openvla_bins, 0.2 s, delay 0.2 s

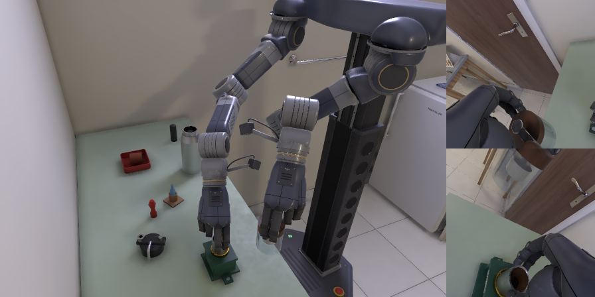R -7 228 805, -3 85 52, 5 52 -85, 33, tips 15 22 124, 24 70 125, 6 71 125, -10 43 56, -22 42 51. L 104 158 667, -1 84 54, 29 -51 81, 48, tips 15 -15 124, 24 -79 125, 6 -77 126, -10 -43 56, -22 -42 51. Base. Camera 1575, 1 -84 -54

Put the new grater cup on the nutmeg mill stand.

128 128 128 128 128 128 47 128 126 128 128 130 128 128 129 129 128 128 128 128 128 128 126 128 130 129 122 124 88 128 128 128 128 128 128 128 128 128 128 128 128 128 128 128 128 128 128
